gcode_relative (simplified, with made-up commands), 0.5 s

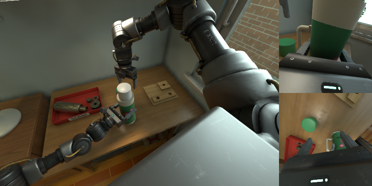R 556 -235 186, -1 0 -100, -87 -50 1, 92. L 451 -182 130, 23 -97 1, -97 -23 0, 82. Base. Camera 115 -42 658, 55 -35 -76, -54 -84 0

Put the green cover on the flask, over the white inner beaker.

T1 G91 G1 X70.7 Y14.7 Z-73.9
T2 G91 G1 X0.0 Y0.0 Z0.0 A0.0 B0.0 C0.0 S72.3
